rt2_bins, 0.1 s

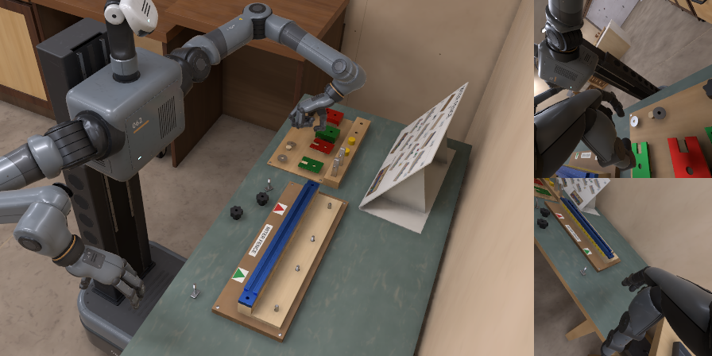R 339 -420 182, 0 0 -100, 91 42 0, 96, tips 17 -13 122, 29 106 123, 6 107 125, -18 107 121. L 403 381 91, 9 -27 -96, 86 51 -7, 24, tips 17 -18 108, 26 -74 109, 6 -44 75, -13 -41 66. Camera 907 -858 1179, -32 64 -70, 86 50 6

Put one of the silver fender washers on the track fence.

0 128 128 128 128 128 128 0 128 128 128 128 128 128 128 128 128 128 128 128 120 130 124 127 128 112 191 128 128 128 128 128 128 128 128 128 128 128 128
